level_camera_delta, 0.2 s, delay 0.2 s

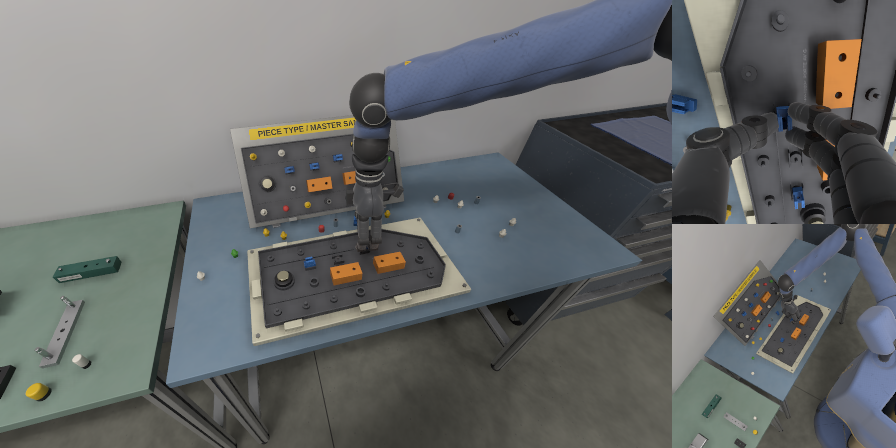R 73 551 524, 1 100 -9, 13 -9 -99, 7, tips 0 -16 176, 15 14 178, -15 13 177. Head -2 43. Camera 595, 0 68 73, 100 0 0

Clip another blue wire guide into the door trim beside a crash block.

R500504500500500500493t500512496i500488495m500494498
